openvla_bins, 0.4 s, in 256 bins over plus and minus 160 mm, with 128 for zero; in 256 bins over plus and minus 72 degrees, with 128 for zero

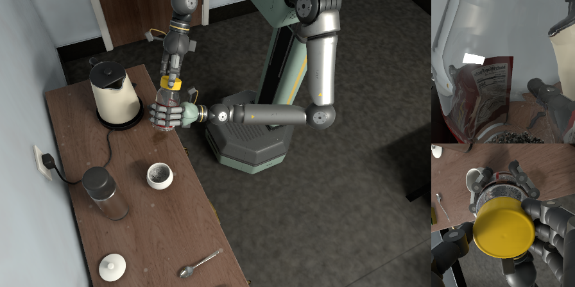R -144 -205 979, -23 88 42, -18 -46 87, 59, tips 0 -38 145, 23 27 147, 0 39 146, -23 33 146. L -203 -106 1005, -92 -1 -39, -34 -47 81, 25, tips 0 35 143, 23 -9 144, 0 -7 145, -23 -11 145. Camera 1009, 5 -50 -86

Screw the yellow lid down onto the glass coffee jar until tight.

128 128 130 108 201 163 89 128 128 128 128 128 128 128 128 128 128 128 128 128 128 128 128 128 128 20 128 128 128 128 128 128 128 128 128 128 128 128
